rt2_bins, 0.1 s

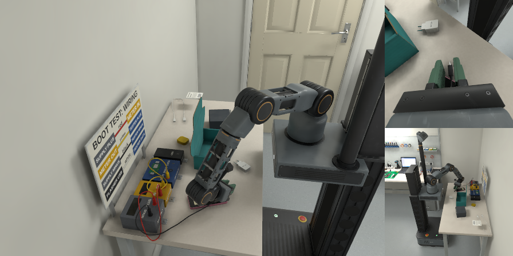R 348 233 868, -48 -71 -52, -83 56 -1, 21. Base. Camera 306 1020 1682, 18 -81 -56, -98 -19 -4

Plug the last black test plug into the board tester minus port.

0 128 128 124 128 128 128 207 128 128 128
